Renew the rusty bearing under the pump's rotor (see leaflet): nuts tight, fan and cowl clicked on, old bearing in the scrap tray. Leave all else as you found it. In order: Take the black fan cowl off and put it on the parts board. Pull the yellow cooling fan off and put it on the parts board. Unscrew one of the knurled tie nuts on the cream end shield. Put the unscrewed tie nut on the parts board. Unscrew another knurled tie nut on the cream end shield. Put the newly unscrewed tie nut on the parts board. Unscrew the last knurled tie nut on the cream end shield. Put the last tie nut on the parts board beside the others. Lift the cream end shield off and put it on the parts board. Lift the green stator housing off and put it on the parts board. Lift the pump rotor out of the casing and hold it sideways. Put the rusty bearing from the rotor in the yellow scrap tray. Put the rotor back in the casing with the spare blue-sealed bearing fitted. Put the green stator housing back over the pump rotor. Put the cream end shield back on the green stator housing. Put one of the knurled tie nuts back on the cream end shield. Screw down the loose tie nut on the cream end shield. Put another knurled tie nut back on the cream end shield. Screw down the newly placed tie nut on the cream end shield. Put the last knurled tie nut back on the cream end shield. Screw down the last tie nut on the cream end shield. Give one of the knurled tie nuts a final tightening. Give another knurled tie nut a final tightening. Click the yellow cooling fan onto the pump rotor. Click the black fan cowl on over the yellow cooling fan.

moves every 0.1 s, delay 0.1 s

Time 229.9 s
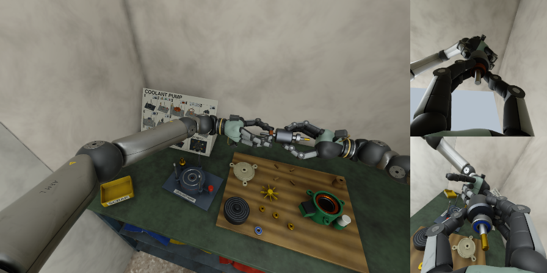C545 R566606355405506531525455585043t500472644i523521646m500533646r477523646e641561258 L551606362596491472528500596019t500517644i523486646m500480647r477420644e436585313 E499545

hold
L495499500504499499500
R501497498 L494500499522498494500
L494500498541496488500
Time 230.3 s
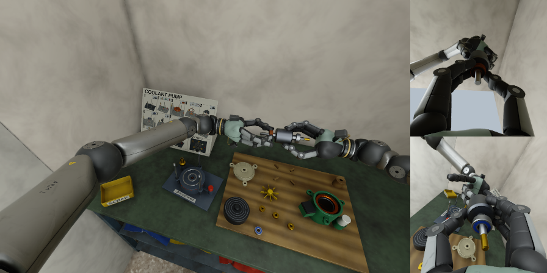C545 R566606355405505531525455585043t500472644i523521646m500533646r477523646e641561258 L551606362596491473527498596019t500517644i523486646m500480647r477423645e436585313 E499545

L494500497550494485500
L494500497546495486500
L494499499510499497500
Rt500534486i500486495m500471490 L495498502471502509500
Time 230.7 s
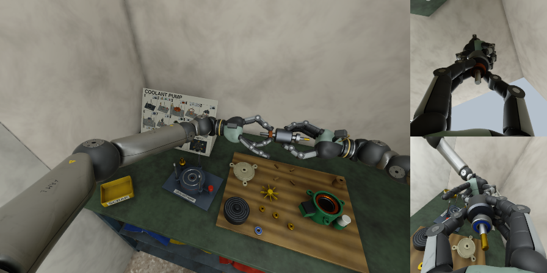C545 R566606355405506531525454585043t500472644i523521646m500533646r477523646e641561258 L550606361596491473515437576019t500517644i523486647m500480647r477423645e435584314 E499545

L495499503452504514500
L495499503448505516500
L495500503447505516500
L495500503447505516500
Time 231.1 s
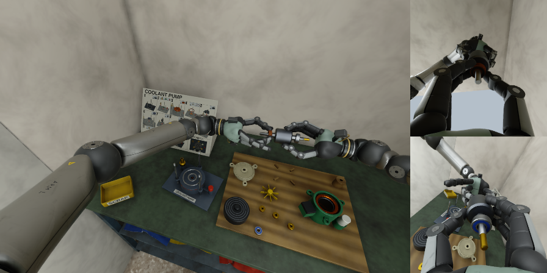C545 R566606355405506531525455586043t500472645i523521646m500532646r477523646e641561258 L550606362596491473527492596019t500517644i523486647m500480647r477423645e436585313 E499545

L495501502448505516500
L495501501455504514500
Rt500536484i500487495 L495500500491500503500
L494498499530497491500
